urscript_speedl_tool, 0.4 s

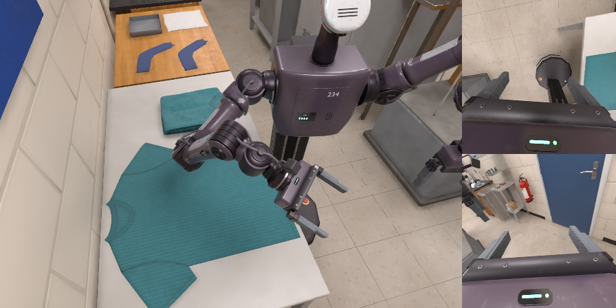R 225 564 310, 83 34 -44, -52 20 -83, 110. L 537 594 405, 0 100 0, -100 0 0, 110. Base. Camera 987, -1 76 65, 100 1 0

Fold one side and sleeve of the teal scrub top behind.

speedl(in_tool([-0.033, 0.175, 0.016, -0.94, 0.27, -0.34]), a=5) # right
rq_move(0) # right
speedl(in_tool([-0.001, -0.001, 0.000, 0.00, 0.00, 0.00]), a=5) # left
rq_move(0) # left
set_base([0.000, 0.000, 0.000])
